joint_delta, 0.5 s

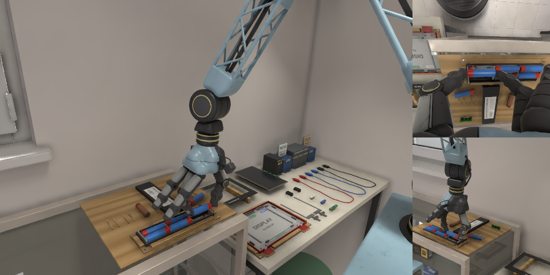R joints 12 26 19 126 -8 28 -68, 570 64 55, 1 8 -100, 16 98 8, 61, tips 0 -43 176, 30 126 155, 0 42 178, -30 126 155. Torso joints 647. Camera 106 544 465, 65 -69 -31, -73 -69 1

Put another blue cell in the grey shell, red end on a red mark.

R498510496501499491506485t500503500i500499500m500494499r500500500
